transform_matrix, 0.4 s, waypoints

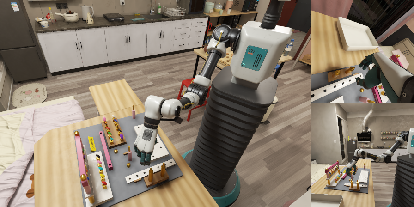R 639 -197 160, -1 0 -100, 96 27 -1, 33, tips 15 23 124, 23 71 126, 6 70 125, -10 40 66, -21 39 60. Base. Camera 1011 55 801, -66 -42 -62, -56 82 5
matrix: -0.270 0.963 -0.010 0.639 0.963 0.270 0.001 -0.197 0.004 -0.010 -1.000 0.160; gripper: 0.033; thumb: 0.015 0.023 0.124; index: 0.023 0.071 0.126; middle: 0.006 0.070 0.125; ring: -0.010 0.040 0.066; little: -0.021 0.039 0.060
base: 0.000 0.000 0.000

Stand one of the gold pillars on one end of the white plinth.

matrix: -0.280 0.960 -0.001 0.653 0.960 0.280 0.000 -0.175 0.000 -0.001 -1.000 0.140; thumb: 0.015 0.023 0.125; middle: 0.006 0.071 0.125; ring: -0.010 0.041 0.067
